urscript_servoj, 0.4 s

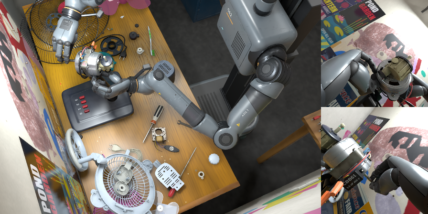R joints 82 50 -53 71 107 -43 -27, 766 -62 400, 36 37 -86, 46 73 50, 2, tips 16 37 123, 24 56 125, 6 55 124, -14 43 56. L joints 41 34 -39 106 134 50 -11, 696 21 370, 71 -65 28, -60 -76 -25, 0, tips 17 -36 107, 24 -53 109, 6 -44 74, -13 -40 66. Torso joints 593. Base. Camera 676 587 1384, -16 -35 -93, -94 33 4
servoj([1.4249, 0.8651, -0.9273, 1.2420, 1.8640, -0.7470, -0.4692]) # right
rq_move(250) # right
set_thumb([0.016, 0.037, 0.123]) # right
set_index([0.024, 0.056, 0.125]) # right
set_middle([0.006, 0.055, 0.124]) # right
set_ring([-0.014, 0.043, 0.056]) # right
servoj([0.7182, 0.5896, -0.6792, 1.8531, 2.3339, 0.8738, -0.1851]) # left
rq_move(255) # left
set_thumb([0.017, -0.036, 0.107]) # left
set_index([0.024, -0.053, 0.109]) # left
set_middle([0.006, -0.044, 0.074]) # left
set_ring([-0.013, -0.040, 0.066]) # left
set_torso([0.593])
set_base([0.000, 0.000, 0.0000])

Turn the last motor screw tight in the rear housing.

servoj([1.4245, 0.8636, -0.9261, 1.2397, 1.8663, -0.7482, -0.4725]) # right
rq_move(255) # right
set_thumb([0.019, 0.054, 0.117]) # right
set_index([0.023, 0.045, 0.120]) # right
set_middle([0.006, 0.050, 0.122]) # right
set_ring([-0.013, 0.043, 0.056]) # right
servoj([0.7526, 0.7068, -0.7521, 1.8135, 2.0745, 0.6842, -0.1558]) # left
set_thumb([0.020, -0.051, 0.099]) # left
set_index([0.023, -0.037, 0.098]) # left
set_middle([0.006, -0.044, 0.069]) # left
set_ring([-0.013, -0.040, 0.061]) # left
set_base([0.000, 0.000, -0.0002])
